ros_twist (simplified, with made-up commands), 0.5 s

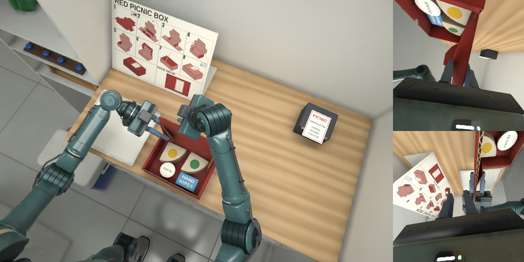R 577 16 268, 22 50 -83, -97 1 -25, 24. L 536 61 161, -1 -91 -42, 100 -2 0, 24. Base. Camera 317 -143 967, 31 14 -94, 41 -91 0

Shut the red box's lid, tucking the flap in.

right_twist: {linear: {x: -0.002, y: 0.027, z: 0.001}, angular: {x: -0.02, y: 0.00, z: 0.00}}
right_gripper: {position: 0.024}
left_twist: {linear: {x: 0.000, y: 0.000, z: 0.000}, angular: {x: 0.00, y: 0.00, z: 0.00}}
left_gripper: {position: 0.023}
cmd_vel: {linear: {x: 0.000, y: 0.000}, angular: {z: 0.000}}
